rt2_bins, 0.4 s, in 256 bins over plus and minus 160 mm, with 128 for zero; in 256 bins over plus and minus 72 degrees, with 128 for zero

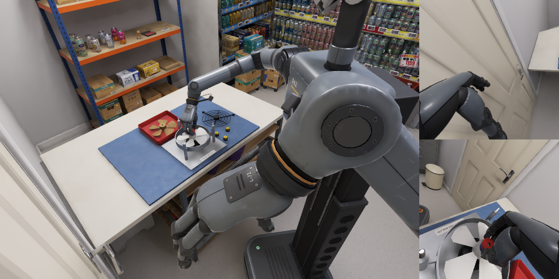R 462 -443 129, -1 1 -100, 55 84 0, 21, tips 15 26 123, 25 63 125, 6 64 124, -13 42 57. L 429 416 616, 0 0 -100, -100 0 0, 96, tips 17 13 122, 29 -106 123, 6 -107 125, -18 -107 121. Base. Camera 459 601 946, -6 -76 -65, -99 12 -5

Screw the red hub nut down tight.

0 128 127 127 128 129 72 238 128 128 128 128 128 128 128 128 128 128 128 128 128 128 128 128 128 128 0 128 128 128 128 128 128 128 128 128 128 128 128 128 128 128
